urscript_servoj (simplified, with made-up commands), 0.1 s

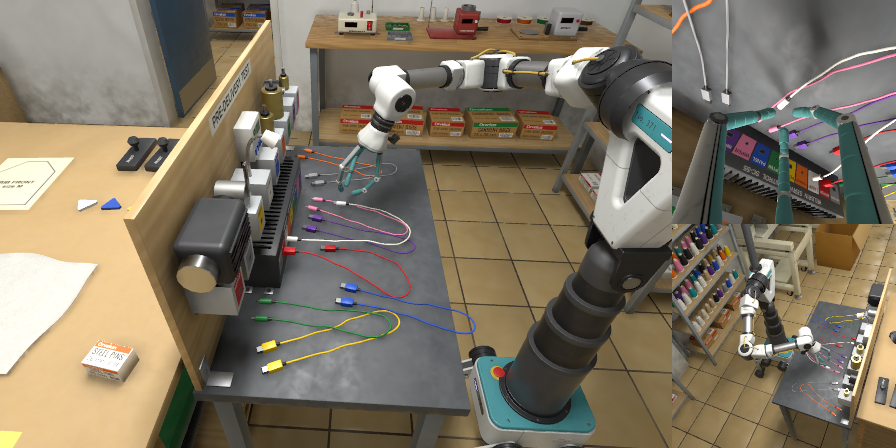R joints 44 68 -44 105 -114 73 113, 566 -336 67, 38 5 -92, -12 99 1, 30, tips 0 -21 200, 19 11 200, -18 11 200. Torso joints 349. Base. Camera 561 629 740, 3 -77 -64, -100 -4 1
servoj([0.7685, 1.1888, -0.7656, 1.8306, -1.9966, 1.2728, 1.9792])
rq_move(211)
set_thumb([0.000, -0.021, 0.200])
set_index([0.019, 0.011, 0.200])
set_middle([-0.018, 0.011, 0.200])
set_torso([0.349])
set_base([0.000, 0.000, 0.0000])

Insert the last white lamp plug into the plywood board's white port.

servoj([0.7450, 1.1650, -0.7817, 1.8504, -2.0869, 1.2780, 2.1191])
rq_move(225)
set_thumb([0.000, -0.017, 0.199])
set_index([0.014, 0.008, 0.199])
set_middle([-0.013, 0.008, 0.199])
set_base([0.000, 0.000, 0.0001])
